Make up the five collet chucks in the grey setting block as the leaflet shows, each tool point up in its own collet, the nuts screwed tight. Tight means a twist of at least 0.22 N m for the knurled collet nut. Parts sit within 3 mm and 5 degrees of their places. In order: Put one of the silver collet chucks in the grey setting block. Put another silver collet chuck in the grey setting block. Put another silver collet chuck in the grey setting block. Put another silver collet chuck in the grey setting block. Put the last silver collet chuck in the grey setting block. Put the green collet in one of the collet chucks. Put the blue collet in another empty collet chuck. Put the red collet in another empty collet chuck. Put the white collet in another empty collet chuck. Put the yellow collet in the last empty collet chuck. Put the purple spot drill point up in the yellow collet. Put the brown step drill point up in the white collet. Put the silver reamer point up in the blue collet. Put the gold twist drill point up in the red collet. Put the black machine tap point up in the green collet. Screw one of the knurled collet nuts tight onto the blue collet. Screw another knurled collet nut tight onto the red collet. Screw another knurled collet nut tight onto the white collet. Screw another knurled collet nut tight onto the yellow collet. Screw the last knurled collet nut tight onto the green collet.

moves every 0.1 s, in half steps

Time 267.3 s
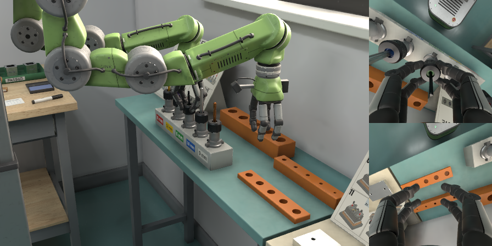C523 R548612509500600500488500599043t518471647i518530647m482530647r482471647e473567498 L500626592501600500422501563021t520517646i518480645m482485645r482514645e423570584

L496500499502608501500
L496502499502608501500
L496502499500608500500
L493500499500606500500
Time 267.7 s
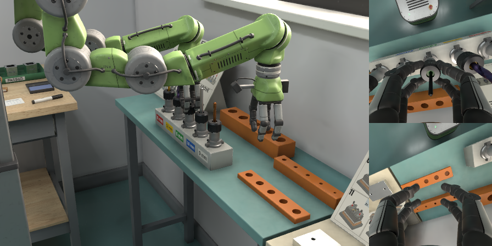C523 R548612509500600500488500599043t518471647i518530647m482530647r482471647e473567497 L501626592501600500490500600021t520517646i518480645m482486645r482514645e424573584

L493500499502606501500
L494502501502608501500
L494502501502608501500
L493500502500608500500i501532484m501528485r501473486
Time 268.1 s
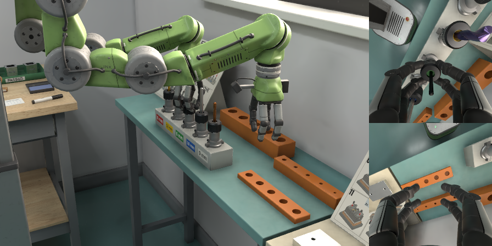C523 R548612509500600501488500599043t518471647i518530647m482530647r482471647e473567497 L501626591501600500564499577021t521517646i518480645m482487645r482514645e424576583

L493500502500602500500
L495500503502564501500i501533484m501526486r501473486
L495500506502526501500t496478489i501533483m501524486r501473486
L495500506i501534483m501523487r501473486
